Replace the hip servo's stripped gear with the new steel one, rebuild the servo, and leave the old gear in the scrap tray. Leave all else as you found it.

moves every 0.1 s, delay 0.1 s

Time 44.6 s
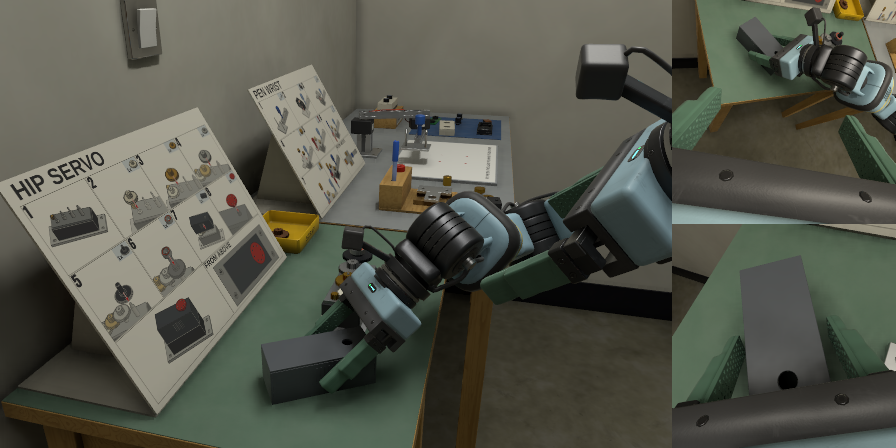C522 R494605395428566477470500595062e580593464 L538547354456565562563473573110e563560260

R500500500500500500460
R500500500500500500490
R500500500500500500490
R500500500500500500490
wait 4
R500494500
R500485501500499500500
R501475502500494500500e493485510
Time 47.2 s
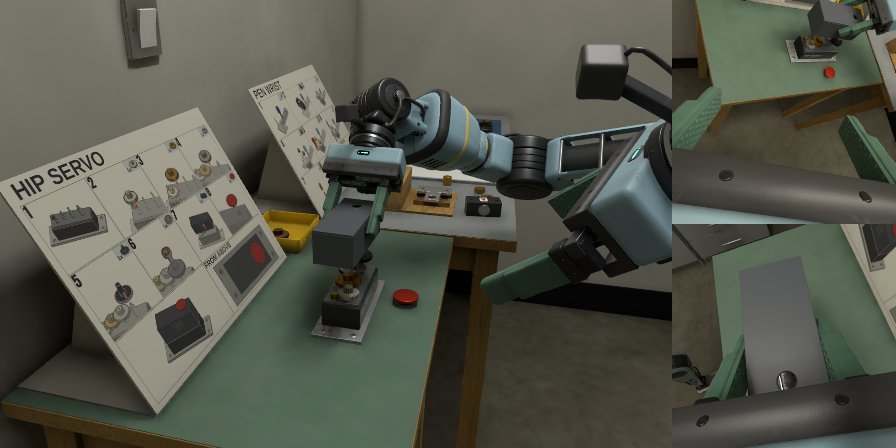C522 R506578434478566428404500530056e586573492 L538547354456565562563473573110e563560260

R503527508
R501531502
R500527500
R500519500
R500509500
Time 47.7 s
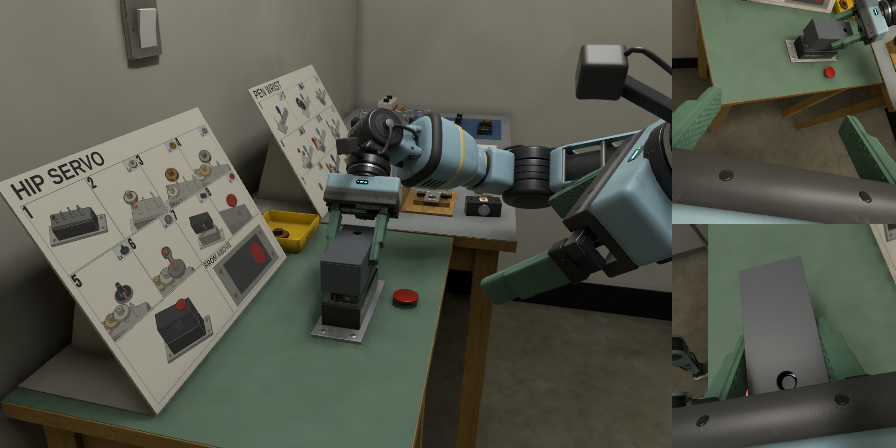C522 R506591436480566428404500526056e589579492 L538547354456565562563473573110e563560260

R500503500
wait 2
R500500500
R500501500
R500505500
R500507500
R500505500
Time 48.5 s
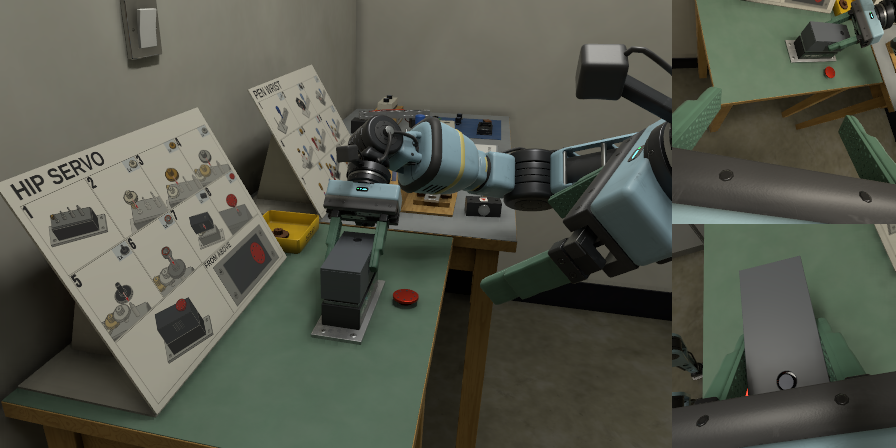C522 R506593436480566428404500526056e589580492 L538547354456565562563473573110e563560260

hold
hold
hold
R500503500
R500506500
R501506500
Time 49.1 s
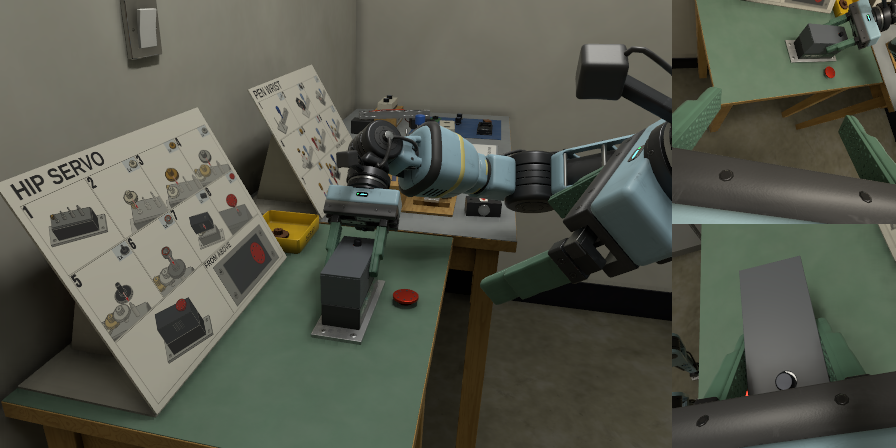C522 R506594436480566427404499526056e590580492 L538547354456565562563473573110e563560260

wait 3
R500502500
R500499500
R500498500
hold
hold
R500498500500500499522
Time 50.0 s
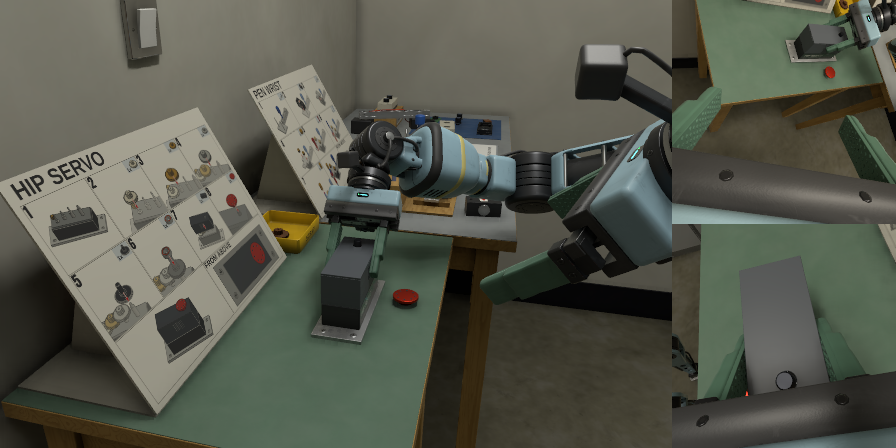C522 R506594436480566427404499526056e590580492 L538547354456565562563473573110e563560260

hold
hold
hold
R500497500
R500491500
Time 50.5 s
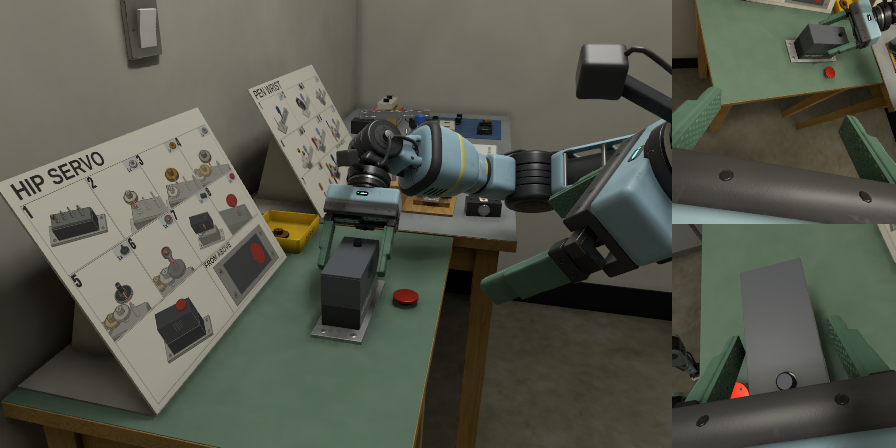C522 R506594436480566427404500526078e589580492 L538547354456565562563473573110e563560260

R502482500500501500500
R504474500500503500500
R507472501500507500500
R510480502500513500500
R513487502500517500500
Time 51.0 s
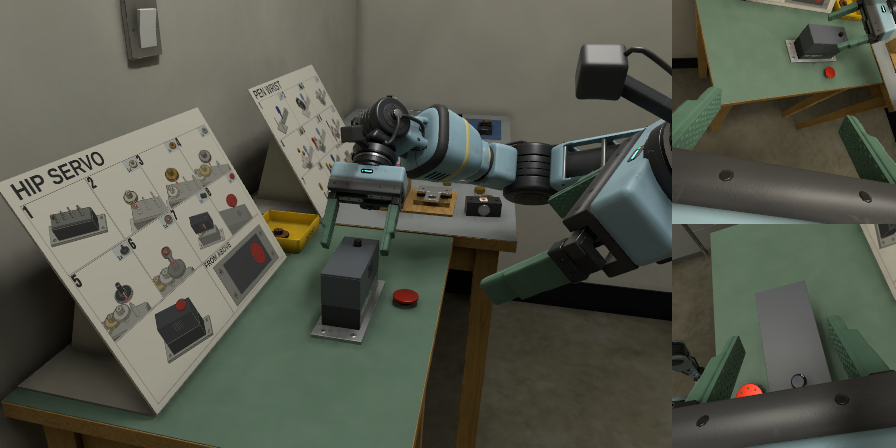C522 R508583436474566429406500534078e592576496 L538547354456565562563473573110e563560260

R515490502499518501500
R516491503499517501497
R516494503499517500500
R517497503499517500490
R518500503500517500500
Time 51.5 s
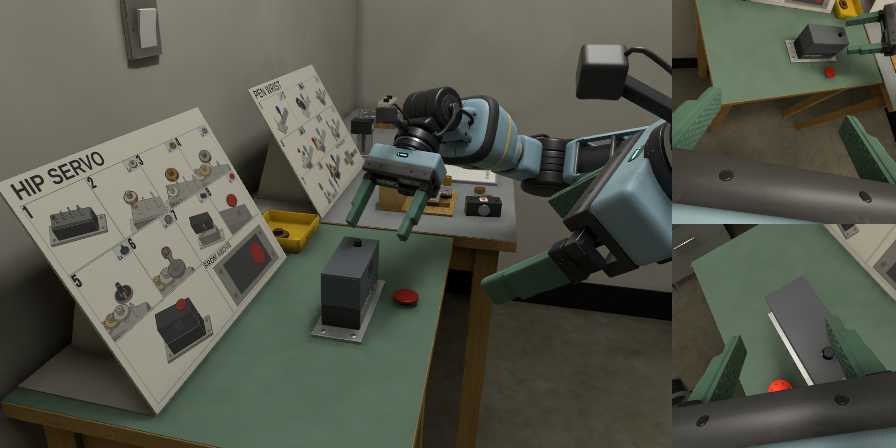C522 R517578437452565441422500563068e604577506 L538547354456565562563473573110e563560260

R516504503500518500492
R513508503500518500500
R509513503499517501500
R505516503499517501500
R503518503500518500500
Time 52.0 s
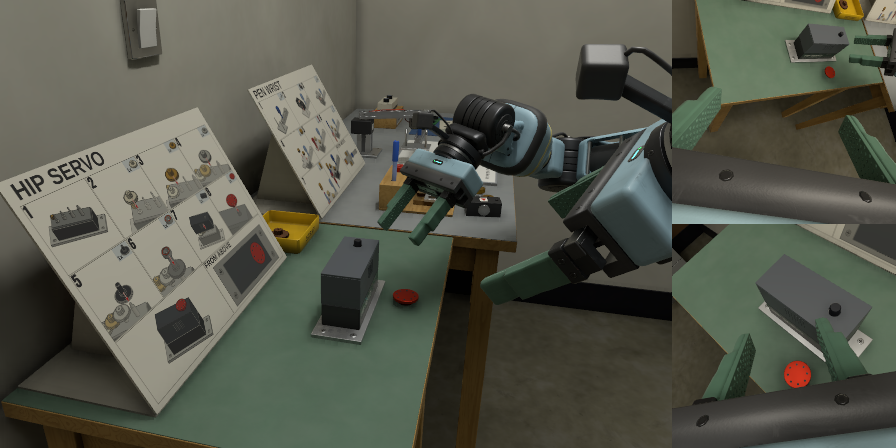C522 R524582439435564459447499585057e612579509 L538547354456565562563473573110e563560260

R503520503500518500500
R503521503500518500503
R503521503500517500500
R502520503500517501496
R502517503500516501500
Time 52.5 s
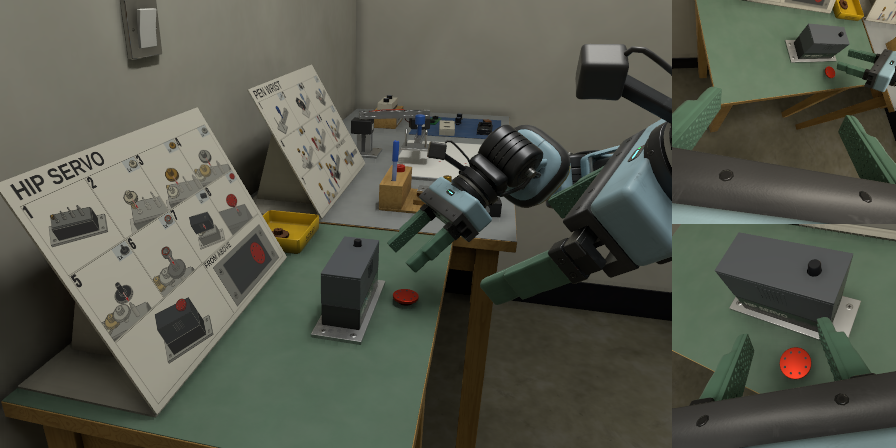C522 R525593441425563482477500597060e613588505 L538547354456565562563473573110e563560260

R502514502500512500500
R502512501500507500500
R501509500
hold
hold
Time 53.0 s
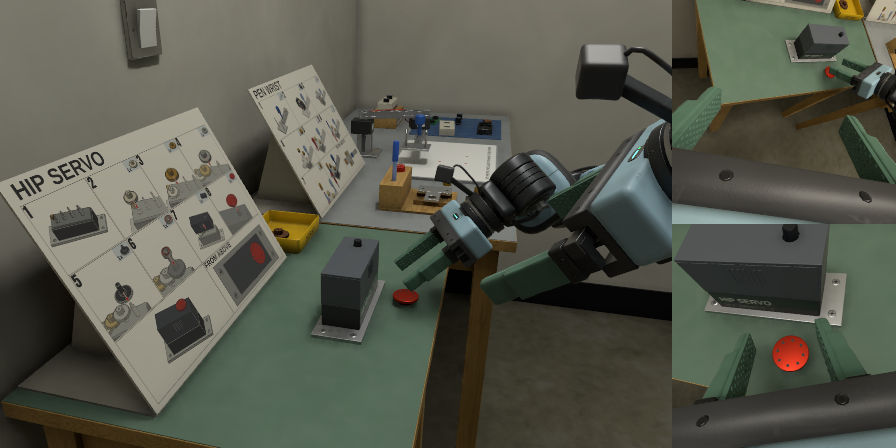C522 R526599442423563494492500600056e614592502 L538547354456565562563473573110e563560260

hold
R500505500
R500510500
R500515500
R500517500
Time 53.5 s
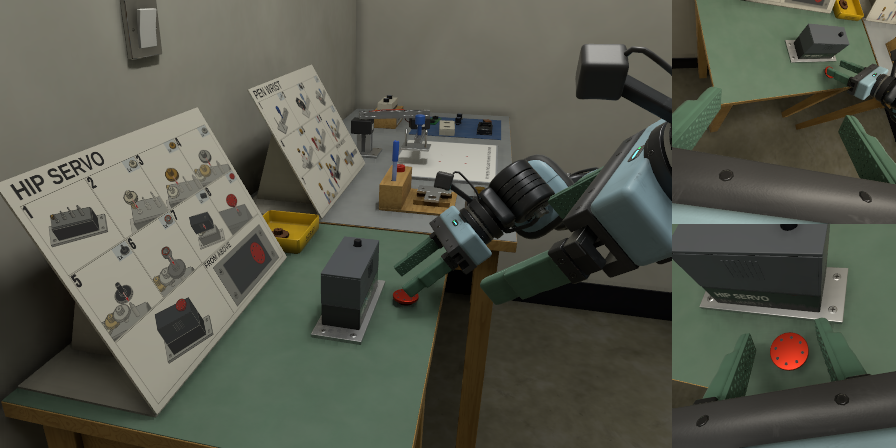C522 R526603442423563494492500600056e615594501 L538547354456565562563473573110e563560260

R500515500
R500512500
R500506500
hold
hold
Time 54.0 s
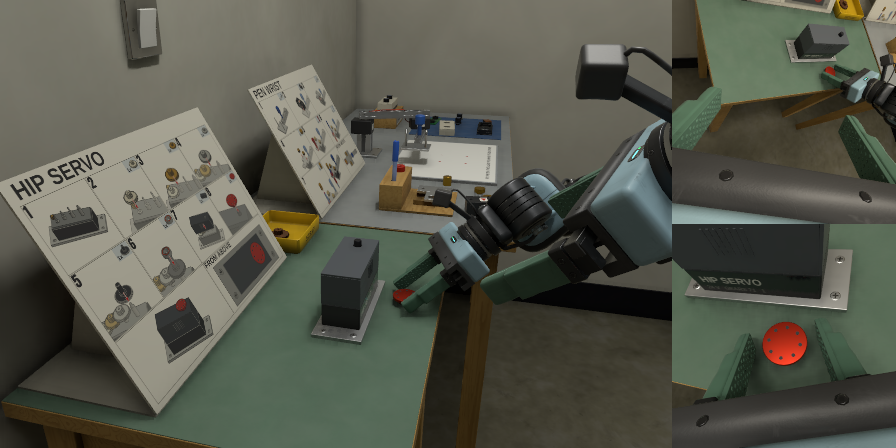C522 R526608442423563494492500600056e617596501 L538547354456565562563473573110e563560260

R500500500500500500460
R500500500500500500460
R500500500500500500460
R500500500500500500460
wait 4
R500494500
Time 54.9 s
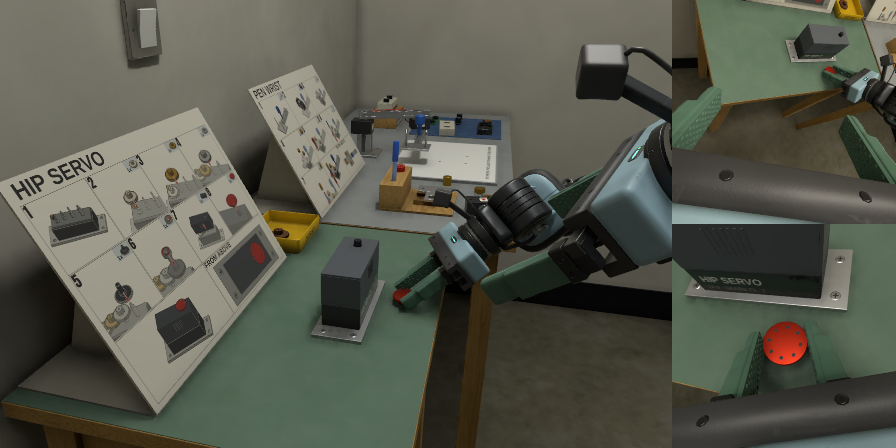C522 R526608442423563494492500600038e617596501 L538547354456565562563473573110e563560260

R500487500
R497475501
R494464502
R491456502
R488453502
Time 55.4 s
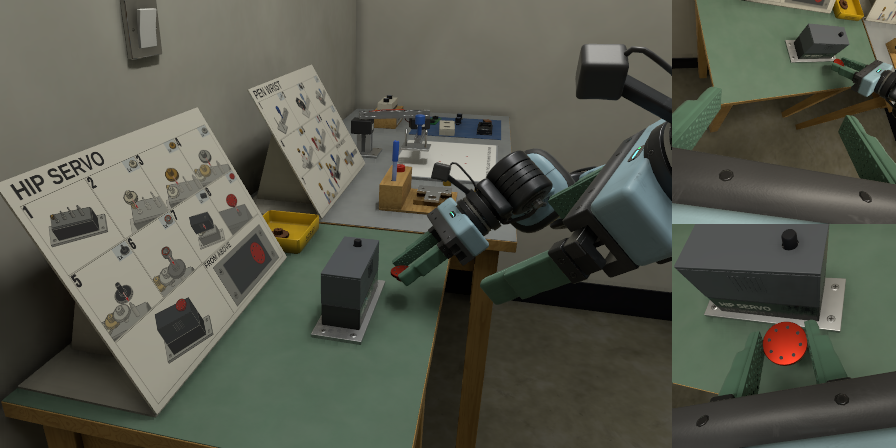C522 R524593442422563494492500600038e610591501 L538547354456565562563473573110e563560260

R480459504500501500500e472480496
R471469507
R467484507
R469496507
R480505505
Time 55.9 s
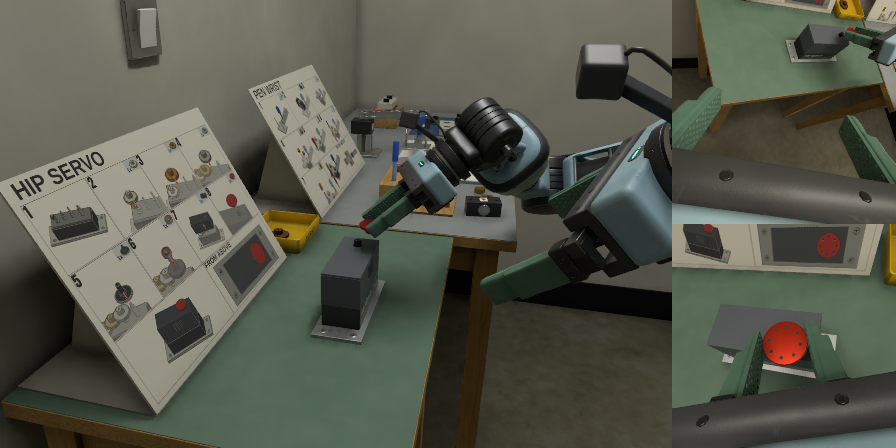C522 R510580445423563494493500600038e598584498 L538547354456565562563473573110e563560260

R492509502
R498507500
R500503500
hold
hold
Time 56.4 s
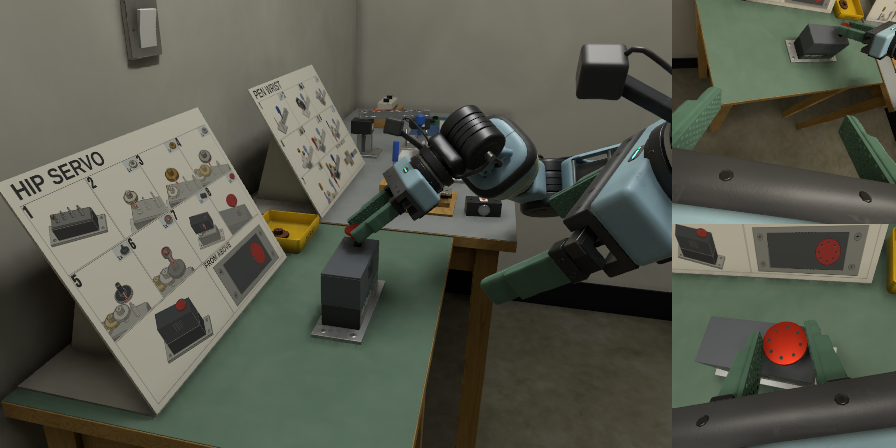C522 R507582446422563494493500600038e598585497 L538547354456565562563473573110e563560260

R500501500
R500502500
R500504500
R500505500
R500504500
hold
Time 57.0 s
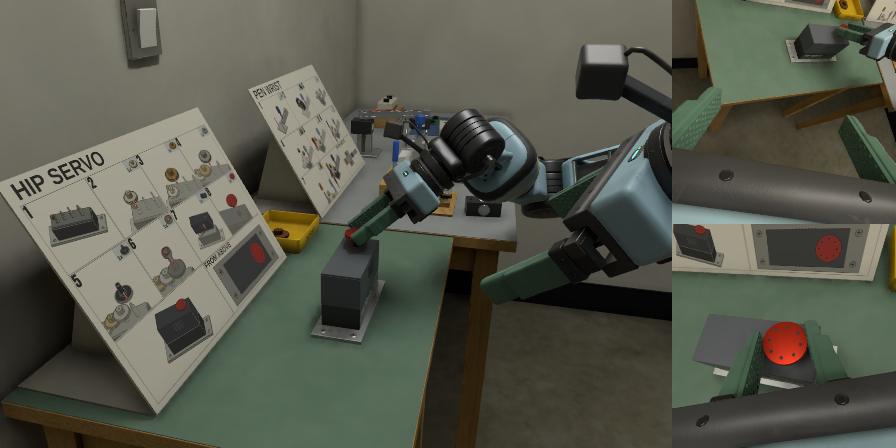C522 R507584446422563494493500600038e599586497 L538547354456565562563473573110e563560260

hold
hold
R500502500
R500505500
R500506500
R500506500
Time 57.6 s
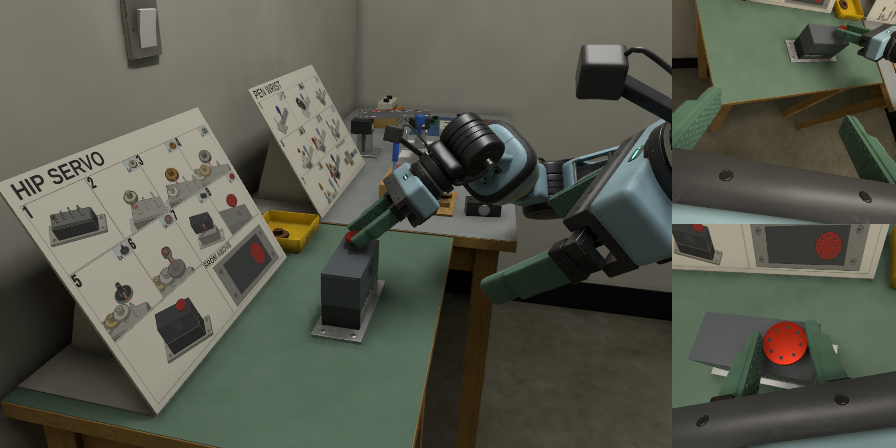C522 R507585446422563494493500600038e600586497 L538547354456565562563473573110e563560260

hold
R500505500
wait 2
R500503500
R500501500
R500499500
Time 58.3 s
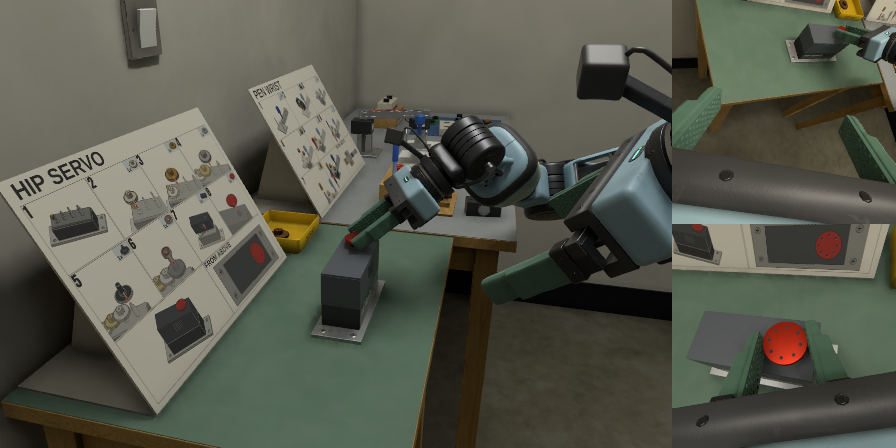C522 R507586446422562494493500600038e600586497 L538547354456565562563473573110e563560260

R500497500
hold
hold
R500499500
R500501500500500500522
hold
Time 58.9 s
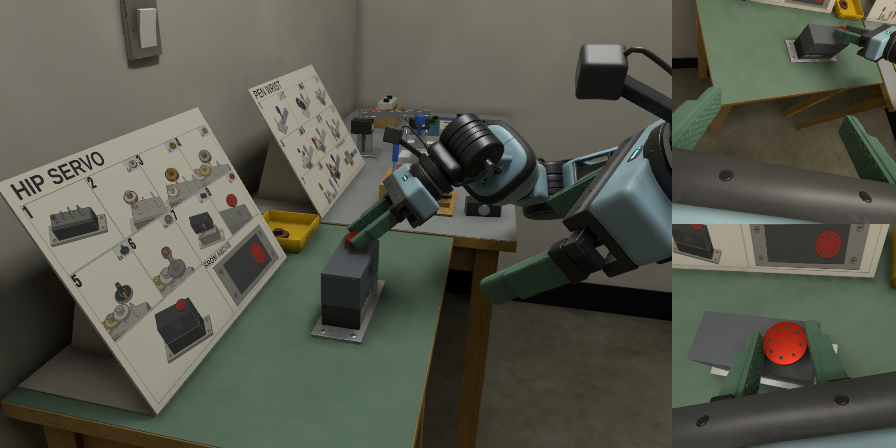C522 R507585446423563494493500600041e599586497 L538547354456565562563473573110e563560260

hold
hold
R500500500
R500495500
R502488500500500500507
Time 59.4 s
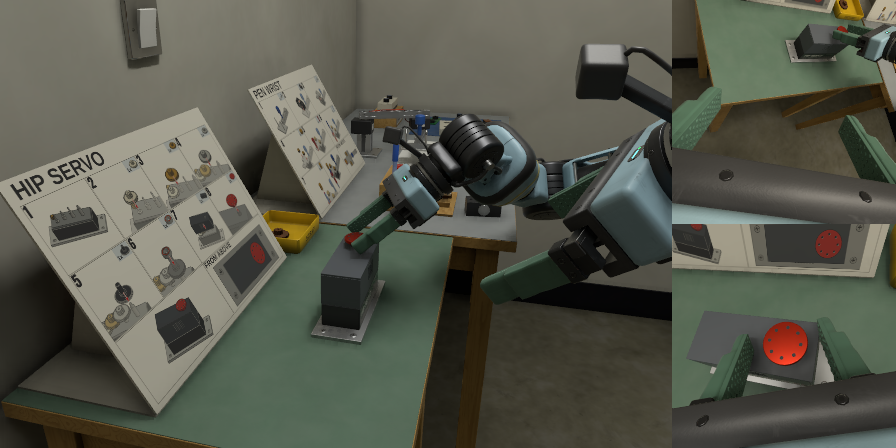C522 R507585446423563494493500600060e599586497 L538547354456565562563473573110e563560260

R508478501
R515470501500500500514
R521468502
R522470502500500500503
R517479502
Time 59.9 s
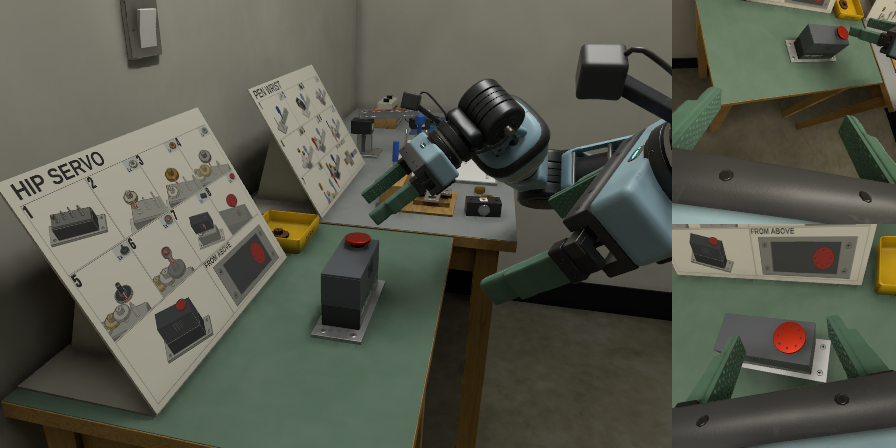C522 R516570447422563494493500600080e598580500 L538547354456565562563473573110e563560260

R510487501
R505494500
hold
R500500500
hold
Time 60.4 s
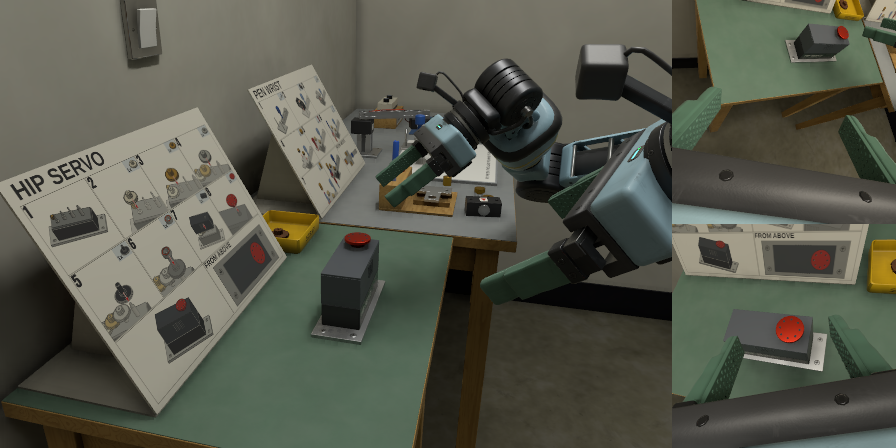C522 R519567447423563494493500600080e598578501 L538547354456565562563473573110e563560260

hold
hold
hold
hold
hold
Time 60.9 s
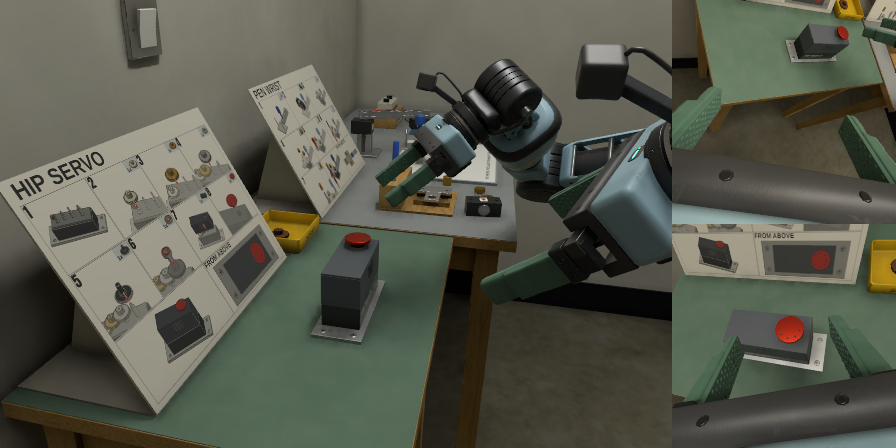C522 R519567447423563494493500600080e598578501 L538547354456565562563473573110e563560260

hold
hold
hold
hold
hold
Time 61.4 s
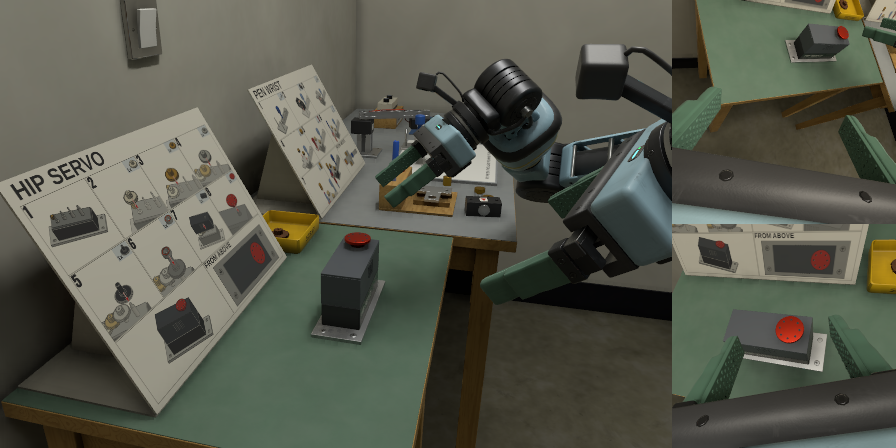C522 R519567447423563494493500600080e598578501 L538547354456565562563473573110e563560260

done
